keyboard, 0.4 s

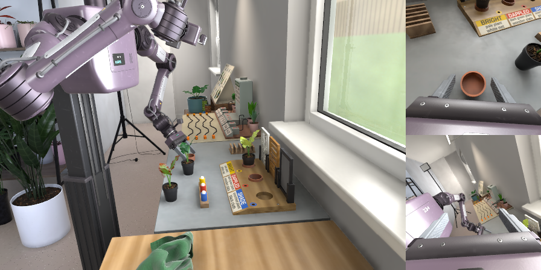R -54 -40 853, 7 7 99, 92 38 -9, 110. L -94 493 1284, 63 71 -31, -45 0 -89, 77. Base. Camera 522, -2 30 95, 100 5 0

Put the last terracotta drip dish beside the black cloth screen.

L> x26
